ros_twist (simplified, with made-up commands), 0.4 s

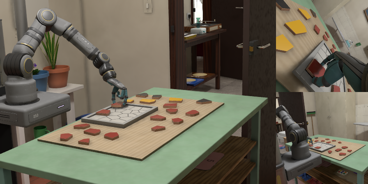R 365 299 40, 2 -20 -98, 100 -4 2, 27, tips 12 12 104, 13 66 106, 5 37 53. Base. Camera 1463 -1305 552, -51 83 -23, 85 52 -4

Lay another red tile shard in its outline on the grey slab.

twist: {linear: {x: 0.013, y: 0.046, z: 0.077}, angular: {x: 0.07, y: 0.00, z: 0.04}}
gripper: {position: 0.039}
thumb: {thumb_x: 0.000, thumb_y: -0.028, thumb_z: 0.000}
index: {index_x: 0.000, index_y: 0.028, index_z: 0.001}
middle: {middle_x: 0.000, middle_y: -0.003, middle_z: 0.013}
cmd_vel: {linear: {x: 0.000, y: 0.000}, angular: {z: 0.000}}
